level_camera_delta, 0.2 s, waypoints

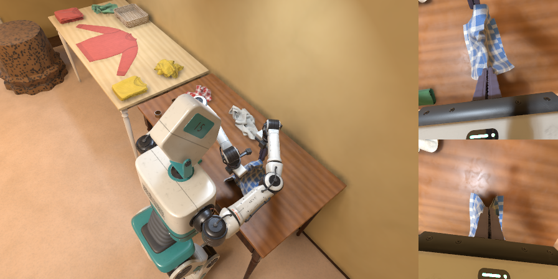R 326 1207 879, -3 100 -2, 60 0 -80, 3. L 189 1209 764, 23 95 18, 60 1 -80, 2. Base. Camera 2118, 3 77 64, 100 -3 0

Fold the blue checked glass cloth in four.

R501477499501500499503 L499476499499499502503 B500500500
